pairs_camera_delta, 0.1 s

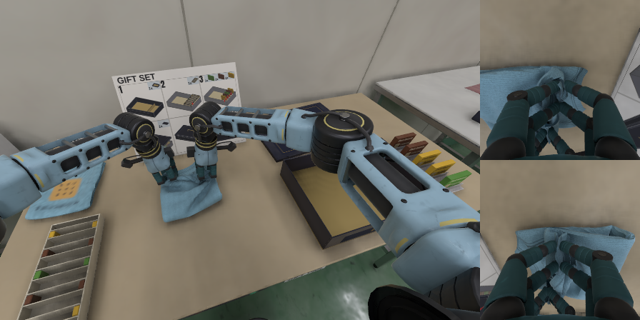R -116 44 665, -15 67 73, 29 73 -62, 0, tips 18 -10 128, 19 6 126, -19 7 128, -19 -9 128. L -229 49 660, 9 55 83, -29 -78 55, 0, tips 19 11 128, 19 -6 126, -19 -5 126, -19 5 127. Base. Head -17 46. Camera 554, 0 -69 -72

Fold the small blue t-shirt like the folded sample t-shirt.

R: position x=-5 y=-11 z=+14 rotation rx=+2.9 ry=-0.3 rz=+0.3 grip=-1 thumb thumb_x=+0 thumb_y=+23 thumb_z=-13 index index_x=+0 index_y=-29 index_z=-21 middle middle_x=+0 middle_y=-33 middle_z=-24 ring ring_x=+0 ring_y=+34 ring_z=-25 | L: position x=+0 y=+0 z=+3 grip=-1 thumb thumb_x=+0 thumb_y=-23 thumb_z=-13 index index_x=+0 index_y=+30 index_z=-22 middle middle_x=+0 middle_y=+30 middle_z=-23 ring ring_x=+0 ring_y=-30 ring_z=-22 | base forward=+0 left=+0 turn_left=+0.0
